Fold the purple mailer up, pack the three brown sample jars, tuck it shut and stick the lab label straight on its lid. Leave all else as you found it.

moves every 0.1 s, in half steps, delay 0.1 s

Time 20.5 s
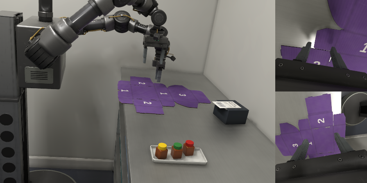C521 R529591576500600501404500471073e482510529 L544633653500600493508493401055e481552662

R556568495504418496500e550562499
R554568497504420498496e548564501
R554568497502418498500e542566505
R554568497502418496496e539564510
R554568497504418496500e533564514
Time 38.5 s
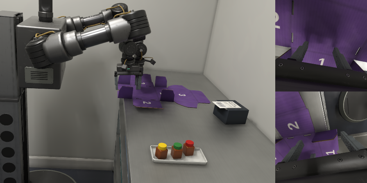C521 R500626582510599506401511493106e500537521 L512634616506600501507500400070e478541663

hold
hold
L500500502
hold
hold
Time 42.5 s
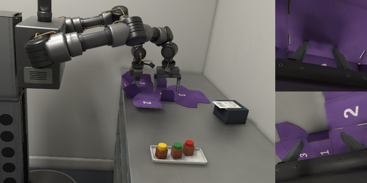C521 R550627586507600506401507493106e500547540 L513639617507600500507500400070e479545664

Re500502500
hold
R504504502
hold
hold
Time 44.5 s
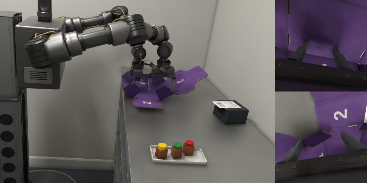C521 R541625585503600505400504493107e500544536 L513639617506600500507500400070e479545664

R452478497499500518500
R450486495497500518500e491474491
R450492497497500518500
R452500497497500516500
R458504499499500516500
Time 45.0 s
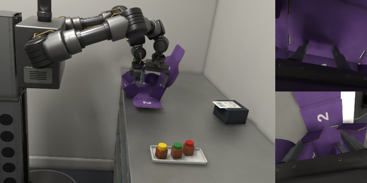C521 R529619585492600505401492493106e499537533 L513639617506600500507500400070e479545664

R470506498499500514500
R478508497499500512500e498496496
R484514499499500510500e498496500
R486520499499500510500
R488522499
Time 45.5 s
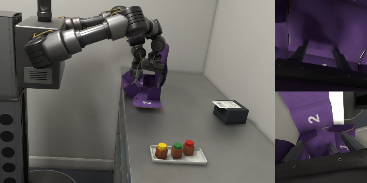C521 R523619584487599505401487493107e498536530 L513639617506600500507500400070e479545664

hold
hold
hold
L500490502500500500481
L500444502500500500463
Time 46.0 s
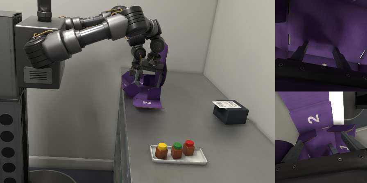C521 R523619584487599505401488493107e499536530 L512639617506600500507500400070e479545664

L502398500
R492518498 L498380502500500500460e466418500
L487394521500500506464e463426510
L474414542499500514471e459434525
L454448569497500522500e461458546
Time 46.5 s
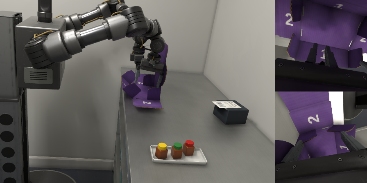C521 R523619584487599505401487493106e498536530 L511616619504600501507500400015e473531665

L443482586498500526493e466482560
L451518589497500524500
L468534574499500516500
L485536545501500510500
L497528518500500502500
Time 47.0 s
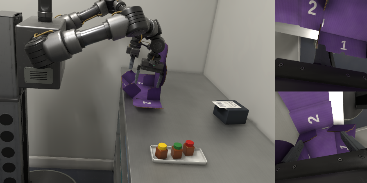C521 R523619584487599505401487494106e498536530 L500615637488599499507500400000e465528678

L514518503502500494500
L530516502501500486500
L542520503503500482500
L546524505501500480500
L546526505501500480500
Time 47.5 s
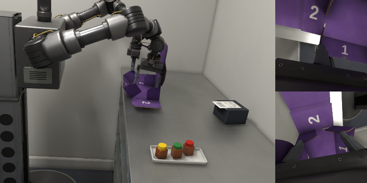C521 R522619584486599505401486493105e499536530 L506617639498600500507500400000e466530681

L544526505501500480500
L542526505503500480500
L540528506501500480500
L538532506501500484500
R500518500499498510486 L534534506501500486500
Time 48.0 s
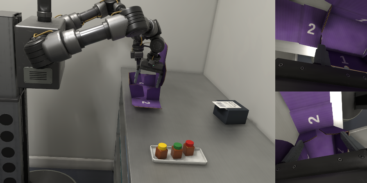C521 R522619584486599505401487494105e499536530 L514619639515599501507500400000e466531682

R504520502 L522532503
R510522501498498506481
R510524503500500496500 L500520502
R504526502499500488500
R502524502501500484500e503500482
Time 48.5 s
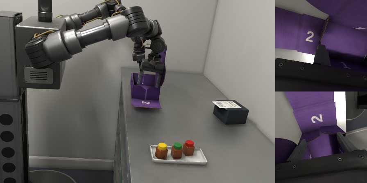C521 R524620584493600505400493494085e499536529 L518622640520598501507500400000e467534682

R502522500501498486500 L500510500
R502518500502498494500 L500490502e494484496
R500516500 L500470506
L506456532496500506500
L512464563493500512500
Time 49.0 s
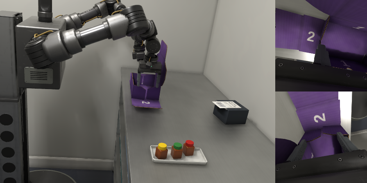C521 R525621584501600506400501493086e499534526 L518618640519598501507500400000e465531682

L516482593491500517500
L518498605489502519500
L519508609489502519500
L519514607489502519500
L516530603491500517500
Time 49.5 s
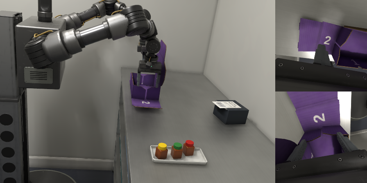C521 R524621584500600506400500493086e499534526 L522615666503600492506492401000e461533690

L516548595491502517500
L513568585493502516500
L514574573493502514500
L511552545
L505524520
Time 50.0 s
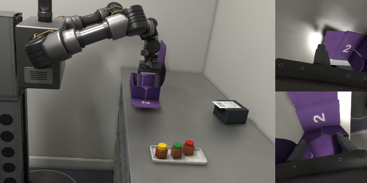C521 R524621584500600506400500493086e499534526 L524628684491599485506486401000e468543688

hold
hold
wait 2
L504502500
L504504498
hold
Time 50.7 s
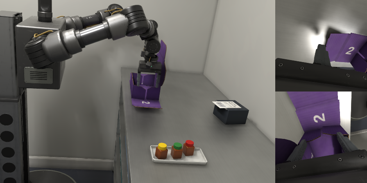C521 R524621584500600506400501493086e499534526 L525629685491599485506486401000e469545687

L502504500500500502500
hold
hold
hold
L502532500
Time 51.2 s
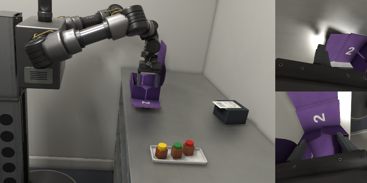C521 R524621584500600506400501493086e499534526 L525630685491599486507486401000e469546686

L500556500500502500500
L500548492496502500500
L503514482490502499500
L504484474484500499500
L504470472478500499500
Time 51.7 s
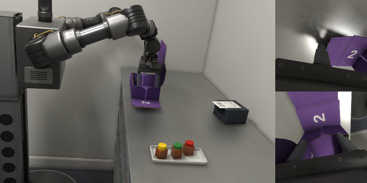C521 R524621584500600506400501493086e499534526 L525636683491598482505482402000e470550688

L504466464472500498500
L505470452470500498500
L506476434468502498500
L508480431470500500500
L507504445474500500500
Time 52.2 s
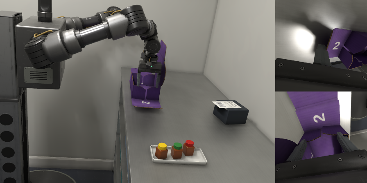C521 R524621585500600506400500493086e499534526 L525629672492591460505460408000e467550692

L504534470482500499500
L503552482488502499500
L503556490494500500510
L504526494498500500507
L504498492500500500518
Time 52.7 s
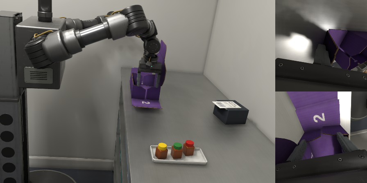C521 R524621584500600506400500493086e499534526 L525636666493586450505450414000e467557695

L503468490500500500500
L503456482500500500526
L502450472500494492500
L504454462501490482515
L505458454502486472500
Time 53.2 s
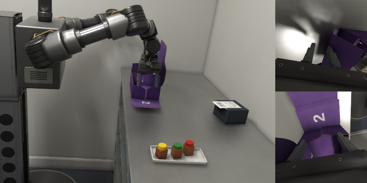C521 R524621585500600506400500493086e499534526 L526627663497586450505450414040e465553696

L507466443502484470505
L506478434502480468500
L507490425502480466500
L507496419506482466500
L507500419512484469494
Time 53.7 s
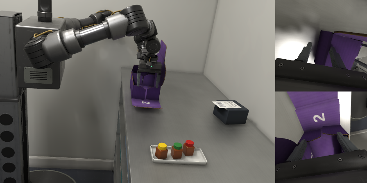C521 R524621585500600506400500493086e499534526 L527620648528584453505450413051e453555710

L506512436522488475500
R502518500500500500500 L505530452533492482495
R502518500 L505546476542496491500
L504550494544498499500
L502550502544498503500
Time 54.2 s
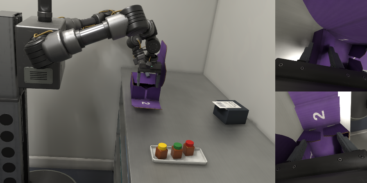C521 R524621585500600506400501493086e499534526 L527624636546586476505471405044e459554704

L502546504540500504500
L502536502534500504500
L502526504526500502481
L503516510516500501500
L501510520508500500465
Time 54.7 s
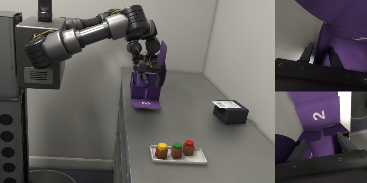C521 R524621585500600506400501493086e498534526 L527633637544590501505498400044e470551688

L501504524
L502502528
hold
L503508510
L502520506
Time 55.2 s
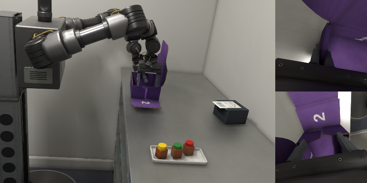C521 R524621585500600506400501493086e499534526 L527633640544590501505499400010e469551689

L502532506
L502546506500500502497
L504550506
L504546506500498502503
L504544506502500500497
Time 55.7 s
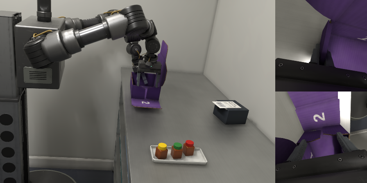C521 R524621585500600506400501493085e499535526 L526635640543590502505500400010e470553689

hold
L508538506502500494495
hold
hold
hold
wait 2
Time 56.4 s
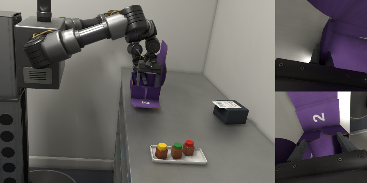C521 R524621585500600506400500493085e499535526 L526636640540592502505500400009e471553688

L510534505501500490513
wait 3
L512536505
L512540505
L512544505
hold
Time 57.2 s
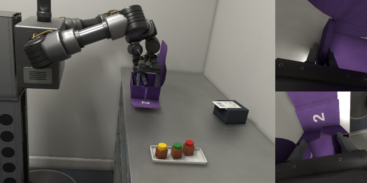C521 R524621584500600506400500493085e499535526 L526636640539592502505500400022e471553688

L512542505501500486500
hold
hold
R506490498498498500500 L512518507
R507466492498492498482 L512500507501500484486e494494506
R512458465498464494500 L514496505501500484500e494494506
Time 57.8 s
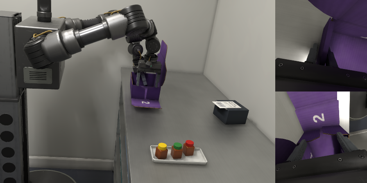C521 R524619584499600506400500493086e498534526 L526636640538593502505500400022e471553688

R514470435497434488464
R515490411499414486500
R516500407499410484475 L504504500
R518508407499408484500e487476411 L504506500500500494497
R519512411497408484480
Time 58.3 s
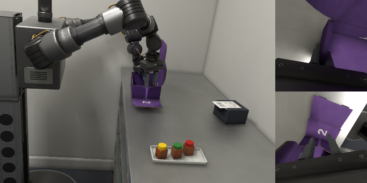C521 R527615567507600506422509438033e496526512 L527635640542591502506500400009e470552689

R517526413497410486500
R519544413497410486481e502532404
R523566414499410486500e512564399
R523578420499416486500e513572409
R515556451499444490500e507548445
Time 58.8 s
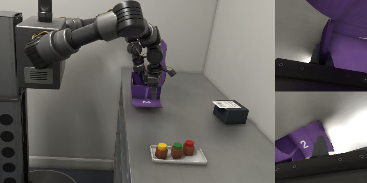C521 R531624545512598513488514402000e494529489 L527635640542591502506500400009e470552689

R507524480
hold
hold
hold
R504530500
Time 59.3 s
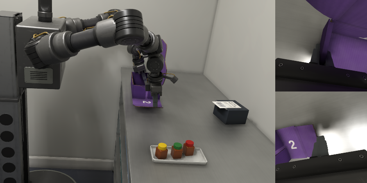C521 R533629541513598515506514401000e495535482 L527635640542591502506500400009e470552689

R504550502500502500500
R503544510502502500500
R501510520508502500500
R500484526516500501500
R498472528522500503500
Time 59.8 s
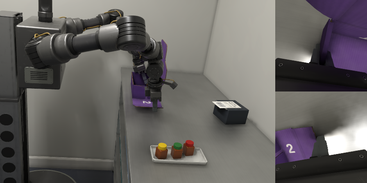C521 R533635543513598518504517402000e497540482 L527635640542591502506500400009e470552689

R496470538528500502500
R497472548530500502500
R496478564532498502500
R498484568530500502500e503522488
R497508552526500500500e505530490
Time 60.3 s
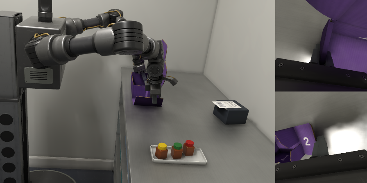C521 R533628553512591540504540408000e495543475 L527635641542591502506500400009e470552689

R500532532520500501500
R499550516
R501554510504500502510
R500526506502500500507
R500496508502500500518
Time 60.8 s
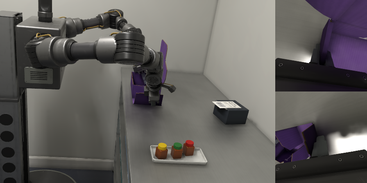C521 R532636559511586550504550413000e497551474 L527635641541591503506500400009e470552689

R501466510
R501452516500500498530
R499448524500504492500
R498450538501510484522
R497458550501514476500
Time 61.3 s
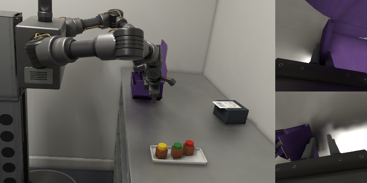C521 R532627562515585550504550414040e496548474 L527635641542591503506500400009e470552689

R498468558500516472504e507466544 L504504496500502494500
R498480568500516470500
R497490576500516474500
R497498582497510482500
R497502582490504493495
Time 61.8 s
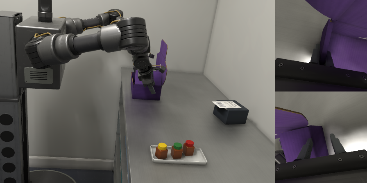C521 R531620578540578547504550414050e498541486 L527635641542591503506500400009e470552689

R498512566478500497500
R495528552466498500495e500470630 L505504488498502494506
R499540520458500499500
R500544504458500499500 L504504496500500494500
R500544498458500499500
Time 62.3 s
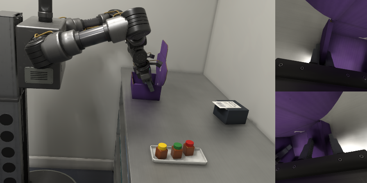C521 R531625589542586528504529404043e500535513 L527636641541591502506500400009e470552688

R502542498460500496500
R502534500464500498500
R500526498474500498481
R501514490486500499500
R503508480494500498465
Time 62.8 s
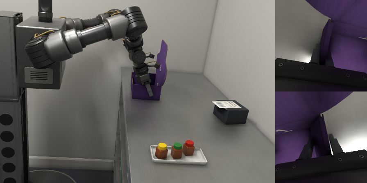C521 R531633589544590503505501400042e497537535 L527635641542591502506500400009e470552688

R505502476
R503502478
hold
R502506496
R502516498
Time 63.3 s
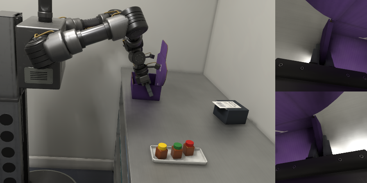C521 R531633585544590503505501400010e498536533 L527635640541591502505500400009e470552688

R502530498
R502542498498502502497
R502548500
R502544498
R504540498e505522514
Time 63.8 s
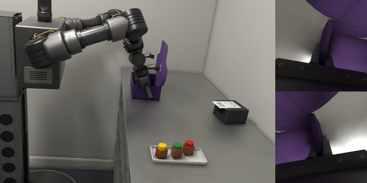C521 R531635586543590502505500400010e499539534 L526636640541591503506500400010e470552688

Re503518514
hold
hold
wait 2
R506536498500502494513
hold
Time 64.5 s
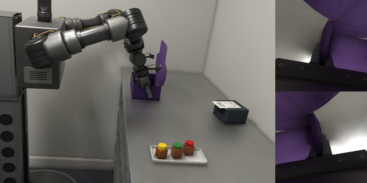C521 R530636586541591502505500400009e499538534 L526636640541591503506500400009e470552688

hold
R510532499
R510532499
R512534499
R512536499
hold
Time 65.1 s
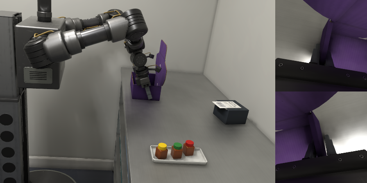C521 R530637586538592503505501400022e499539533 L526635641542591503506500400009e470552688

hold
R512510499 L508500500500502494515
R512484499 L508486500
R512454499 L506446500
R506426500 L502402500
R498412500e473438492 L494376504494494500500
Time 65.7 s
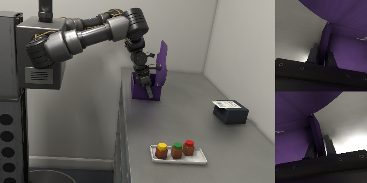C521 R531634585540591502505500400022e498537533 L527632641542591502506500400025e469550689

R496412498 L487382513486486507503e461430516
R500416500 L482410531471472518500e450442533
R504424502 L477440545458462527503e447468549
R504450502 L473458554448456531500
R500478502 L471462552448454531503
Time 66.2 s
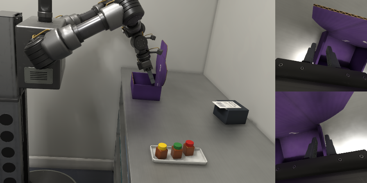C521 R531613585543590502504500400022e492523530 L524608646534594493523484404030e459535695

L471464552448454531500
L471464550448454533503
L471464550450454533500
L473466546454458531500
L482478531469472520500
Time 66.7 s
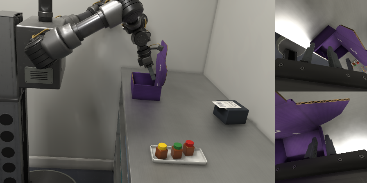C521 R531610585544590502504500400022e491521530 L517598658517590461564460435036e448541710

hold
hold
L502500496
hold
hold
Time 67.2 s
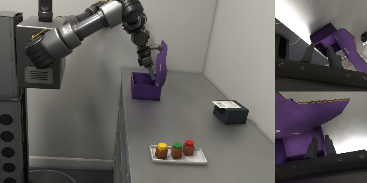C521 R531610585543590502504500400022e491521530 L515595662515586451575458449036e444543713

hold
R498500500 L496500500
hold
R498500500 L496498500
R498500500
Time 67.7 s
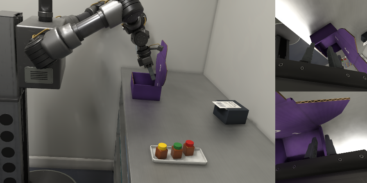C521 R531610585543590502504500400022e491521530 L514595662515586451575458449036e444543713

R498500500
hold
R502500502 L500500502
R506500508500498500500 L502500506 B497500497
R513500513 L507500512498498500500 B493500492
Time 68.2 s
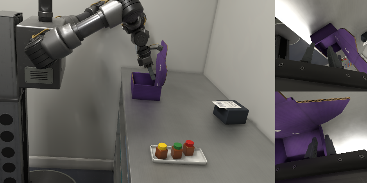C521 R531610586544590502504500400022e491521530 L514595663515586451575458449036e444543713

R517500515500498500500 L513500513 B490500486
R521498515500498498500 L515498513500496498500 B488500483
R523500519500496498500 L515500515 B487500482
R524500525500494500500 L511500521502496500500 B488500484
R518500531500494500500 L506500528500494500500 B490500487
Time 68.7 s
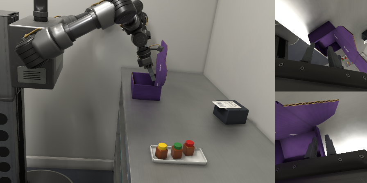C521 R531610581544590501502500400022e484523528 L516595659514586450573457447036e446543709

R514500531500494500500 L500500530500494500500 B493500491
R506500528 L494502526500494500500
R501500524500496500500 L489500523500496500500
R499502520 L489500517500496500500
R499502514 L493500512
